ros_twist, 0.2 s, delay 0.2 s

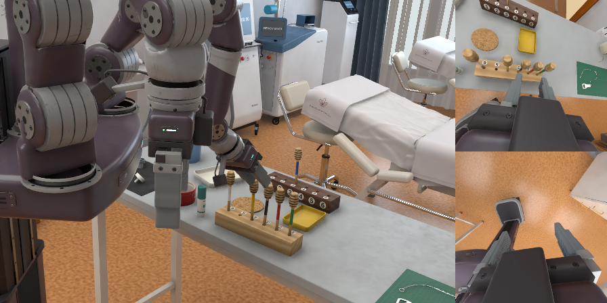R 269 -395 438, 0 0 -100, 0 -100 0, 94. L 418 214 195, 55 38 -74, 73 -65 21, 38. Base. Camera 332 -993 740, 0 93 -36, 100 2 5

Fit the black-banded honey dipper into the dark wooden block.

right_twist: {linear: {x: 0.001, y: 0.002, z: 0.000}, angular: {x: 0.00, y: 0.00, z: 0.00}}
right_gripper: {position: 0.094}
left_twist: {linear: {x: -0.006, y: 0.005, z: -0.139}, angular: {x: 0.40, y: 0.15, z: 0.18}}
left_gripper: {position: 0.038}
cmd_vel: {linear: {x: 0.000, y: 0.000}, angular: {z: 0.00}}
